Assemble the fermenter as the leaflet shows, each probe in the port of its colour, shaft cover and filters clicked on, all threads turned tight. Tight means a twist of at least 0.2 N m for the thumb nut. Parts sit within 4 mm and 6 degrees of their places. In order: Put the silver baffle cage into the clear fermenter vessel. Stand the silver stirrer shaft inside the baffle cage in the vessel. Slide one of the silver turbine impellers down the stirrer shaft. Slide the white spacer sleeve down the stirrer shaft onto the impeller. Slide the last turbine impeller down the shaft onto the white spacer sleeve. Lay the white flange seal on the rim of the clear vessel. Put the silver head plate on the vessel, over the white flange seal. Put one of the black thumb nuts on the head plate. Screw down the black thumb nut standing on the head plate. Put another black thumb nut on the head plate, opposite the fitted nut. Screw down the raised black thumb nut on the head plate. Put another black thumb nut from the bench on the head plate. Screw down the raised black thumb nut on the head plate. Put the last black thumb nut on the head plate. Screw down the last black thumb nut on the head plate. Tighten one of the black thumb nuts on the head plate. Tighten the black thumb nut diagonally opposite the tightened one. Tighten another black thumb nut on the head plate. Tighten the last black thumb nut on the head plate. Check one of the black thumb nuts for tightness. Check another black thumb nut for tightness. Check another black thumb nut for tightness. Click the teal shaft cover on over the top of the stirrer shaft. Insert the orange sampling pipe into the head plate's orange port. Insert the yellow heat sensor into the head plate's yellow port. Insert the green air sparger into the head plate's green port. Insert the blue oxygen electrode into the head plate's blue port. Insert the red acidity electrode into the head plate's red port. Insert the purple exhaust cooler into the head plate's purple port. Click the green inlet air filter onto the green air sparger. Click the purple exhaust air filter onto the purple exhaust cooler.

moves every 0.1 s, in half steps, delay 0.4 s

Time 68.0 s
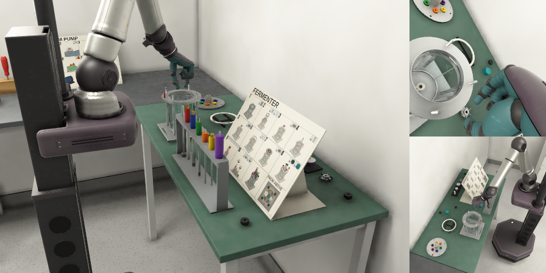C526 R477619612506598482575508566011t516528624i516565625m506543574r490540566l479539559e450500541

R505484393471566484500
R504492397473562486500
R503508417479546488500
R503522443485530493500
R501522467
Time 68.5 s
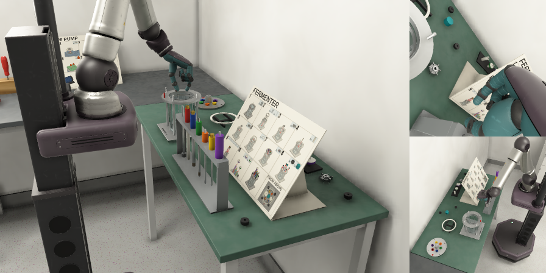C526 R479615591504592462597506525012t515528624i515566626m506543574r490540566l478539559e446499541

hold
hold
hold
hold
hold
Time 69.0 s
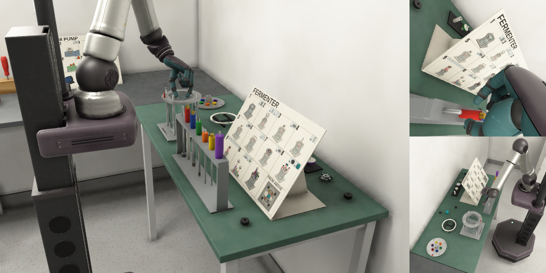C526 R479616576498587451600500496013t515527624i515566626m506543574r490540566l479539560e447501545

hold
R501514496
R501530493
R502542491
R500546490t500505500i501494500
R500542490
R499536489t500505500i501494500
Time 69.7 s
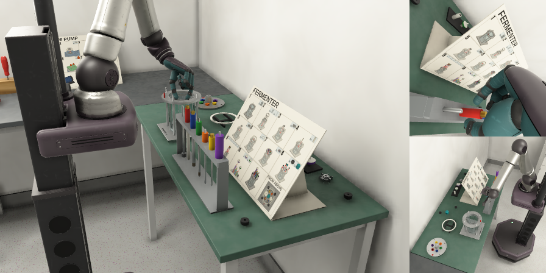C526 R479617576497586450600500495013t515527624i515566626m506543574r490540566l479539560e447501546

Rt499504500i500494500
R498512493i500494500
Rt500504500i501494500
Rt500504500i501494499
Rt500504500i500498499
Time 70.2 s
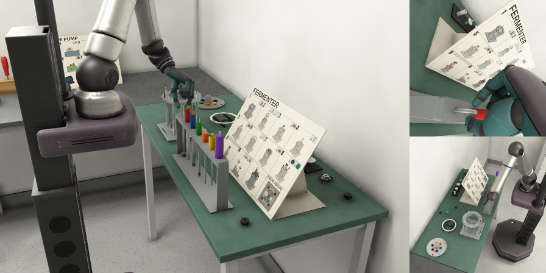C526 R480625574497586450600500495005t515532624i516560626m506543574r490540566l479539560e450505551

Rt501504499i501493498m500500499l500500499
Rt501509497i502488496m500500497r500500497l500500498
Rt502513495i503484494l501500497
R498496499m500500497r500500497
R498474499t501514495i502484494m500500497r500500497l501501497
R498446499m500500497r500500497
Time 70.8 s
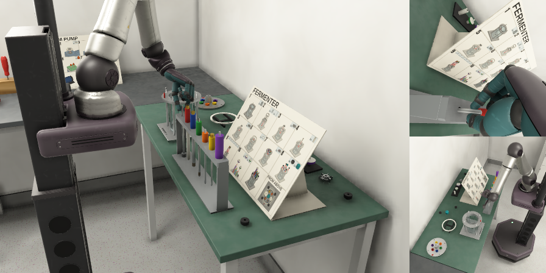C526 R480627574497586450600500495000t515535625i516555626m506543574r490540566l479539560e450505552

R497408497t501514495m500500497r500500497l500500498
R498378496m500500497r500500497l500500498
R498358496
R500348497m500500497r500501498l500501498
R498344499500500500500
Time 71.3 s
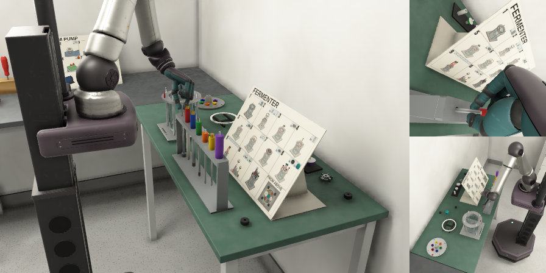C526 R480624574497586450600500495000t515536624i516553626m506543569r490540561l479540555e449504550

R496348507500498500500
R492380545500488500500m500501498r499501498l500501499
R489418589500478500500
R487450626500468500500
R487466645500464500500m500501499r500502499l500500499e534522569
